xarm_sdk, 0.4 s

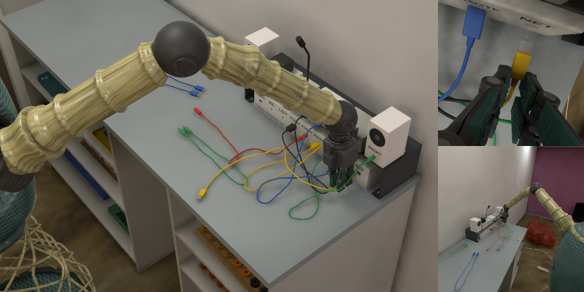R 793 -656 910, 8 -5 -100, -6 -100 5, 13. Base. Camera -213 -1402 2202, 45 57 -68, 76 -65 -4
arm.set_servo_cartesian([793.0, -656.0, 910.5, 177.3, -4.9, -3.3])
arm.set_gripper_position(100)
base.move(0.0, 0.0, 0.0)

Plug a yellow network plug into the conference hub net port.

arm.set_servo_cartesian([792.4, -667.4, 903.2, 177.2, -5.1, -3.4])
arm.set_gripper_position(3)
base.move(0.1, 0.0, 0.0)
